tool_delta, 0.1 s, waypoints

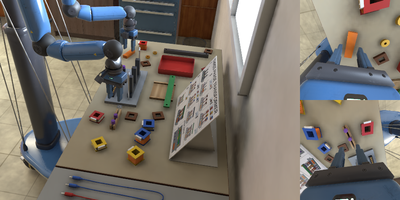R -121 749 1000, 0 100 0, -91 0 42, 36. L -96 839 1625, 0 100 0, 87 0 -50, 47. Base. Camera 1672, 2 61 79, 100 -4 0

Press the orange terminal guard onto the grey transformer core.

R501500500500501502500 L500500524500500500500 B500500500
